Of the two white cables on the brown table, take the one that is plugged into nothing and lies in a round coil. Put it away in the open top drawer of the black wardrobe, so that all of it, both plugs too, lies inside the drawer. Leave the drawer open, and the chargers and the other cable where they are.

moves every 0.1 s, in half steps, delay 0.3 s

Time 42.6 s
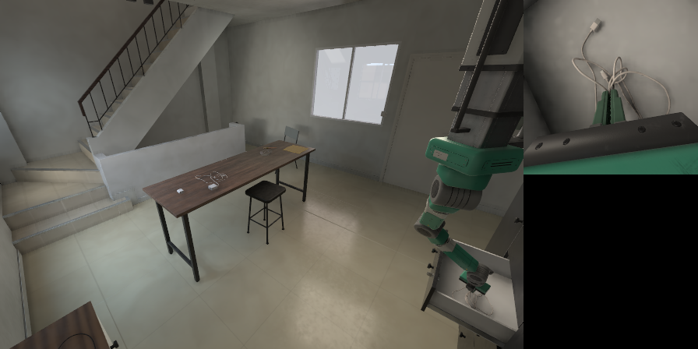C526 R791782456541588523549500413003e705675467

hold
hold
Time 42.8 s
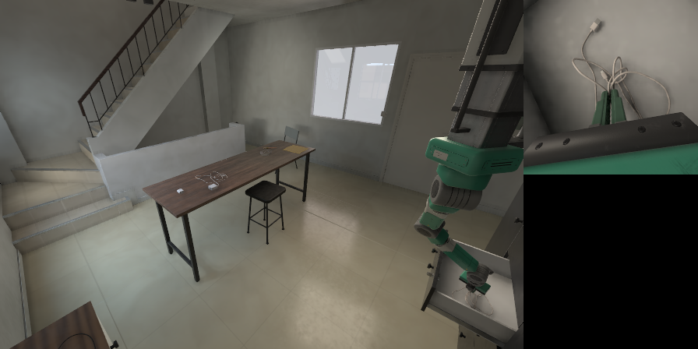C526 R791782456541588523549500413026e705675467

hold
R499492499
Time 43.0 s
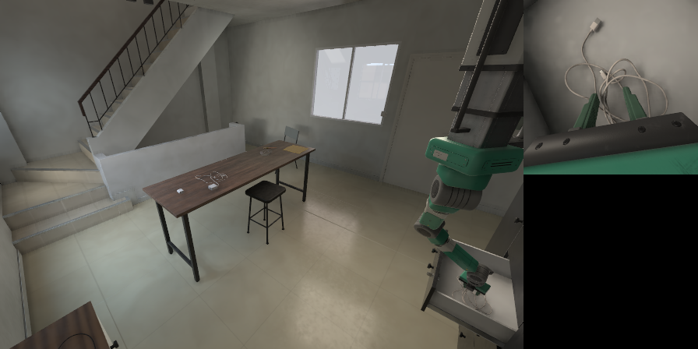C526 R791782456541588523549500413050e705675466

R499468499
R497440500
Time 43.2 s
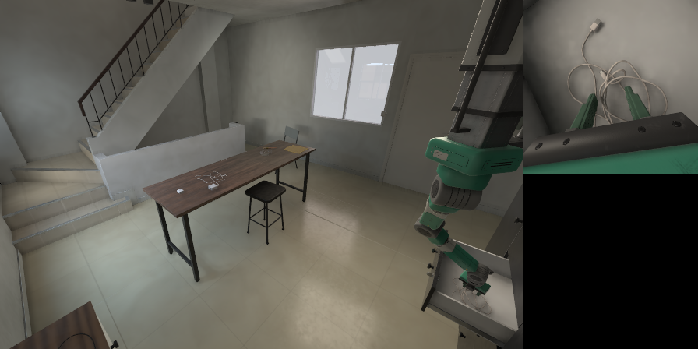C526 R791782456541588523549500413050e705675466

R496414501e469480548
R492400497
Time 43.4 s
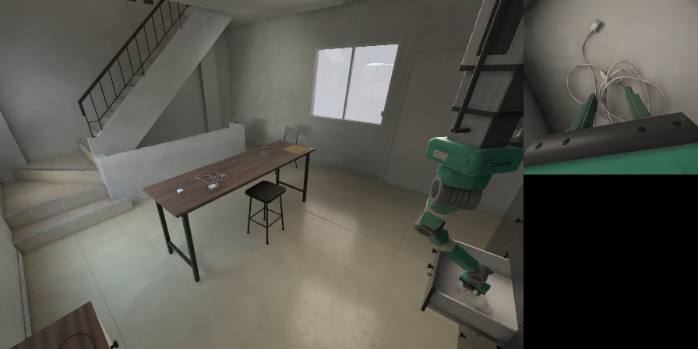C526 R791781455541588523548500413050e704674468

R489394497
R484392498
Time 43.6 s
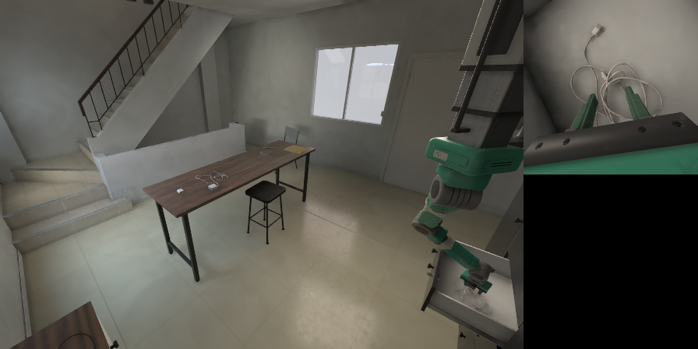C526 R791774456541588523549500413050e701672473

R476392496
R466396491e466470542
